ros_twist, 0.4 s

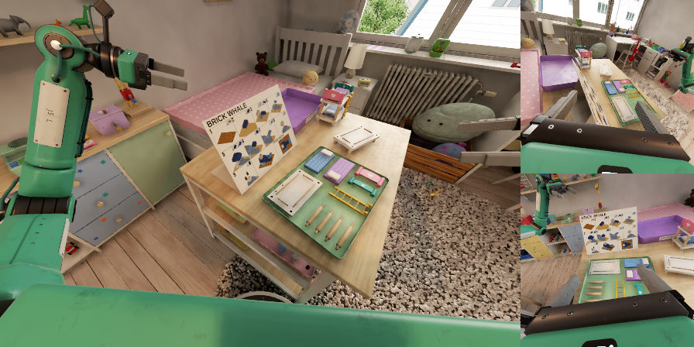R 430 -387 353, 48 76 -44, 85 -53 1, 110. L 595 248 400, 38 -86 -35, -91 -42 5, 110. Base. Head 4 47. Camera 116 7 562, 68 4 -73, 7 -100 0

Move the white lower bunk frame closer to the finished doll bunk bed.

right_twist: {linear: {x: -0.006, y: -0.004, z: 0.003}, angular: {x: 0.01, y: -0.01, z: 0.00}}
right_gripper: {position: 0.110}
left_twist: {linear: {x: -0.007, y: -0.005, z: 0.007}, angular: {x: 0.00, y: 0.00, z: 0.00}}
left_gripper: {position: 0.110}
cmd_vel: {linear: {x: 0.025, y: 0.055}, angular: {z: 0.484}}
head: {pan: 0.00, tilt: 0.00}
